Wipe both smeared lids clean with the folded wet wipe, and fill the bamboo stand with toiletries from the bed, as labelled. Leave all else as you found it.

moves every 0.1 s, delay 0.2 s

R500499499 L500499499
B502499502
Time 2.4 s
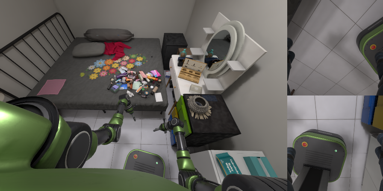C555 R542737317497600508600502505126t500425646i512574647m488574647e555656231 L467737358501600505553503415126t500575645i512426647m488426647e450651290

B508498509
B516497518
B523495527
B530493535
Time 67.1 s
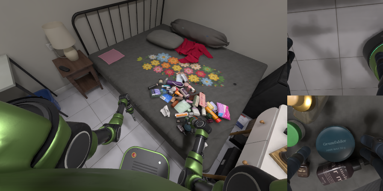C555 R601727321505600501521500402080t500451646i512548647m488548647e555656232 L467737358501600505553503415126t500575645i512426647m488426647e450651290

hold
hold
hold
Rt500505500i500495500m500495500
hold
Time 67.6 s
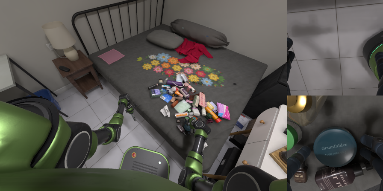C555 R601728321505600501521500402080t500451646i512548647m488548647e555656232 L467737358501600505553503415126t500575645i512426647m488426647e450651290

hold
Rt500505500i500495500m500495500
Rt500505500i500495500m500495500
Rt500505500i500495500m500495500
Rt500505500i500495500m500495500
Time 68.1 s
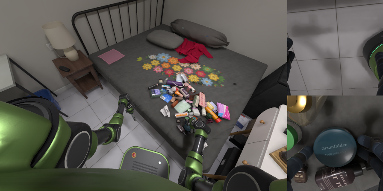C555 R601728321505600501521500402068t500457646i512542647m488542647e555656232 L467737358501600505553503415126t500575645i512426647m488426647e450651290

Rt500501500i500495500m500495500
Ri500499500m500499500
Rt500508499i500494499m500494499
Rt500517497i500489498m500489498
Rt500522495i500485497m500485497
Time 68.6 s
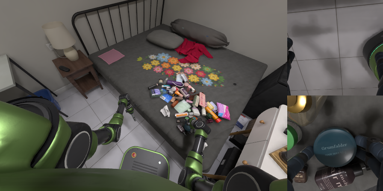C555 R601728321505600501521500402062t500459646i512538647m488539647e555656232 L467737358501600505553503415126t500575645i512426647m488426647e450651290

R500490500
R500474500t500521495i500483497m500483497
R504458497499496497500t500520496m500482497
R510447492497490493500
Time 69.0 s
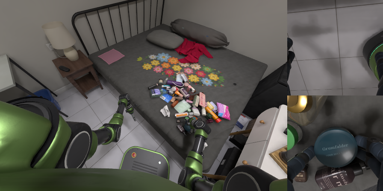C555 R601726321505600501521500402059t500462645i512538646m488539646e555656232 L467737358501600505553503415126t500575645i512426647m488426647e450651290

R520442484494481486500
R532442476491473480500
R542445468488466475500
R548449462486463472500
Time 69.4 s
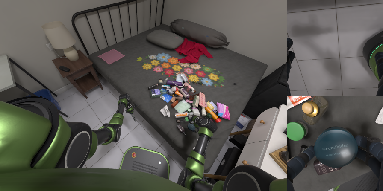C555 R606709317517598498537492407058t500462645i512538646m488539647e554656231 L467737358501600505553503415126t500575645i512426647m488426647e450651290

R551453459484461471500
R553455457483461472500
R554457456482462473500
R554458455481463474500
